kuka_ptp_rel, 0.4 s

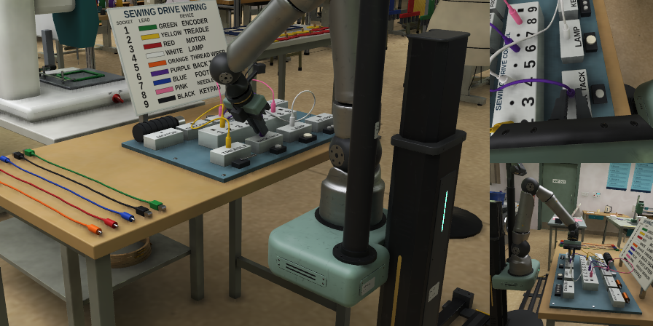R joints 16 3 30 132 -41 63 129, 365 -54 65, -1 -59 -81, -100 1 1, 13. Torso joints 343. Base. Camera -645 1133 539, 63 -70 -34, -74 -67 1

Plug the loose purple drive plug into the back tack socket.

PTP_REL {A1 0.05, A2 -0.95, A3 -0.04, A4 -0.39, A5 0.81, A6 0.53, A7 -1.13}
GRIP(23.6)
